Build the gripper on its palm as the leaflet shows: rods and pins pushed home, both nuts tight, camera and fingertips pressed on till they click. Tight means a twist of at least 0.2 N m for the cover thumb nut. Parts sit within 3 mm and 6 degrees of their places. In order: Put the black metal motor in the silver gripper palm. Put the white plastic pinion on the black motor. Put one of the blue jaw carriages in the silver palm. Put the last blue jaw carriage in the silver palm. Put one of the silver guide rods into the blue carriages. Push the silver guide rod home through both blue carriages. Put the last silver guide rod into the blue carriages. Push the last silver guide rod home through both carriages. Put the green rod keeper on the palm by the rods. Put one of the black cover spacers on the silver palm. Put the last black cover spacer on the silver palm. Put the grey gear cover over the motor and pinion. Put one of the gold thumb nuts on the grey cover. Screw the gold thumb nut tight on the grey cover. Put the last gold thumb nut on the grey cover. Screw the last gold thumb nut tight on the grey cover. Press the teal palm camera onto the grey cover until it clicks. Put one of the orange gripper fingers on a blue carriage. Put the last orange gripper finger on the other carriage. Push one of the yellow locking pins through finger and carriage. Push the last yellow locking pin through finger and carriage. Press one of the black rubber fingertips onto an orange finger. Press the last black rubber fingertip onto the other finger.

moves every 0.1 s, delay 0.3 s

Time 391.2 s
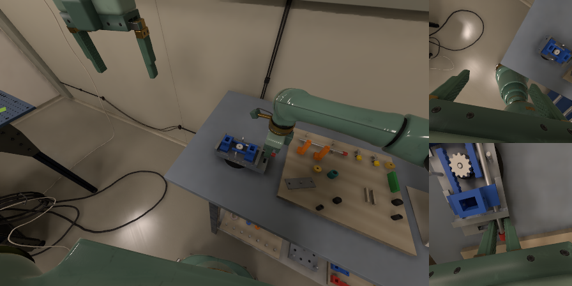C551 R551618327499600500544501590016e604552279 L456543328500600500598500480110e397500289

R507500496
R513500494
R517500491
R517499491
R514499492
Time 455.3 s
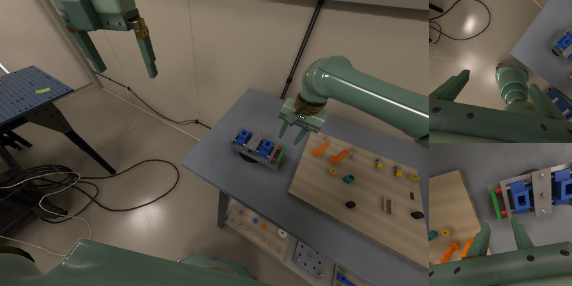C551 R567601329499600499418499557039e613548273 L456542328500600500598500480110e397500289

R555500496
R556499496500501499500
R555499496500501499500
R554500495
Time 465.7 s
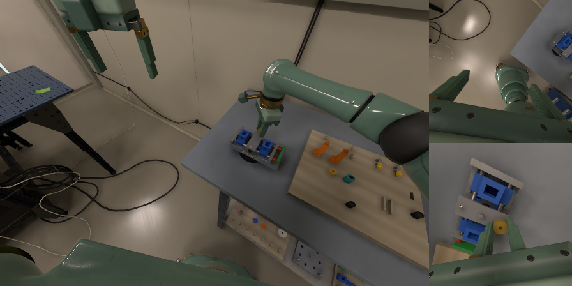C551 R545609346500600499504501600024e588550288 L456542328500600500598500480110e397500289

R501499499500557500500e501487501
R501499499500557500500
R501499499500557500500
R500499499500557500500
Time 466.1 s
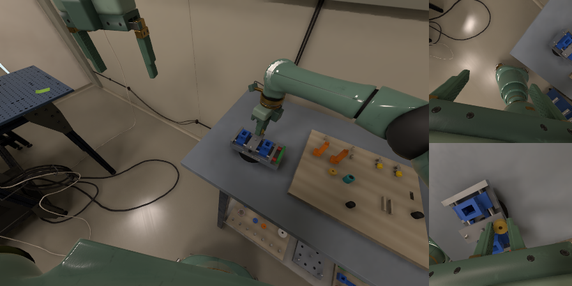C551 R546609346499600499578501563024e588546288 L456542328500600500598500480110e397500289

R500499499500557500500
R500499499500557500500
R500499499500557500500
R500499499500557500500e497485501
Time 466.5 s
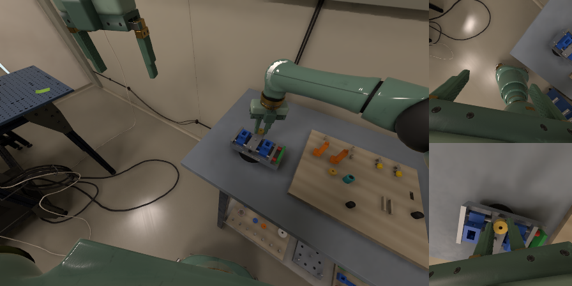C551 R546609346499600499599501483024e588541288 L456543328500600500598500480110e397500289

R500499499500557501500
R500499499500557500500
R500499499500554500500
R500499499500534500500
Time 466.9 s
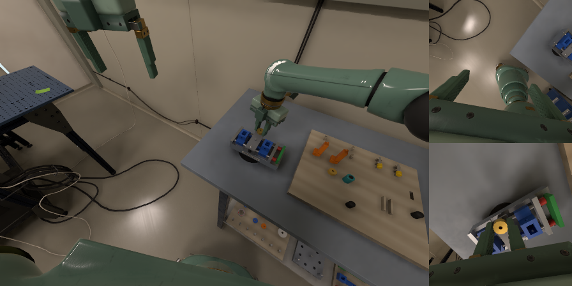C551 R546609346499600500554500416024e587536289 L456542328500600500598500480110e397500289

R500499499500512500500
hold
hold
R499499500500500500514
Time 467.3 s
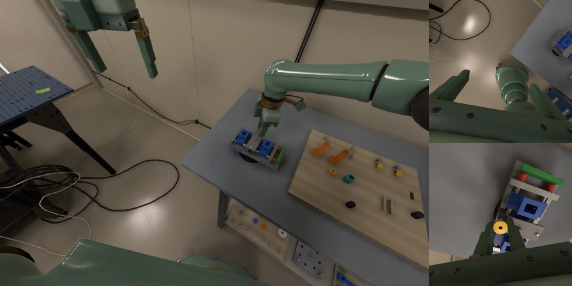C551 R546609346499600500495500400024e586532289 L456542328500600500598500480110e397500289

R499499500500500500510
hold
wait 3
R501499499500496500500
R501499499500476500500
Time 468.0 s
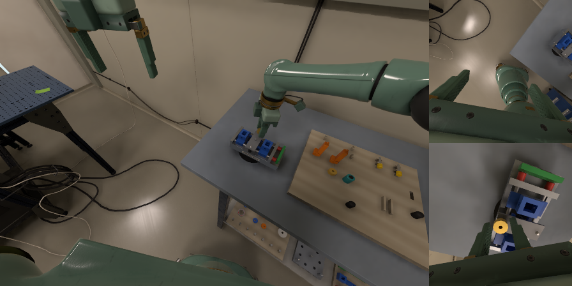C551 R546609346499600500494500400034e586532289 L456542328500600500598500480110e397500289

R501500499499454500500
R501500499500444499500
R500500499500442500500e503509499
R499499499500442500500
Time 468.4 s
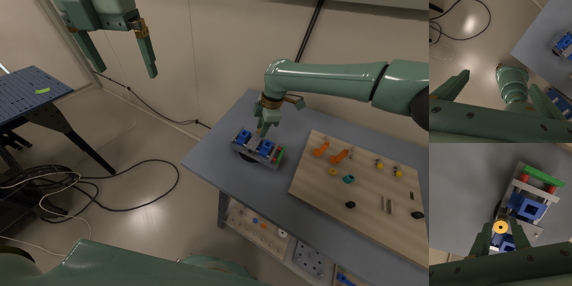C551 R546609346499600500509500400034e586533289 L456542328500600500598500480110e397500289

R500499500500441500500
R500500500500442500500
R500500500500442500500
R500500500500442500500
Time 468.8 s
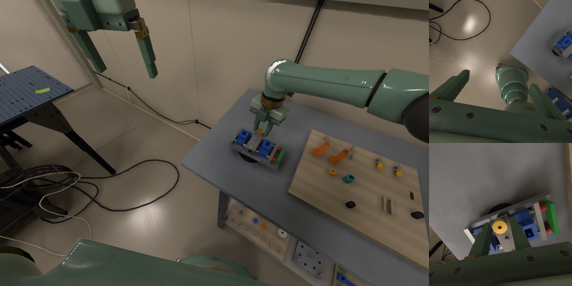C551 R546609345499600499580500441034e588537289 L456542328500600500598500480110e397500289

R500499500500443500500
R500500499500442500500
R500500499501442500500
R499500500501442500500
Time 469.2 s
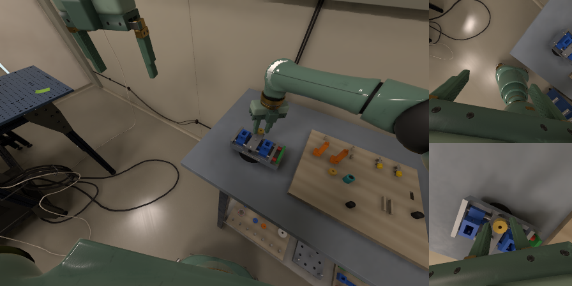C551 R546609346499600499599501511034e588543288 L456542328500600500598500480110e397500289

R499500500500442499500e498506499
R499499499500442499500
R499499499500442500500
R500500499500442500500
